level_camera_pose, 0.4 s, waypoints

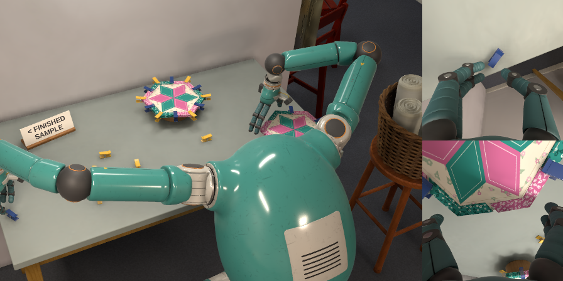R 263 1312 1587, -1 100 0, -57 -1 -82, 126, tips 0 -92 134, 12 91 136, -12 91 136. L -554 1330 1159, 0 100 0, -2 0 -100, 28, tips 0 23 146, 12 -22 147, -12 -22 146. Base. Camera 2182, 3 67 74, 100 -5 0
R566828647499600500443499418126t500500500i500500500m500500500 L361833540500600500498500400028t500500500i500500500m500500500 B500500500

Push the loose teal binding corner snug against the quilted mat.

R567828646499600499443499418126t500504503i500497502m500497502 Lt500501500
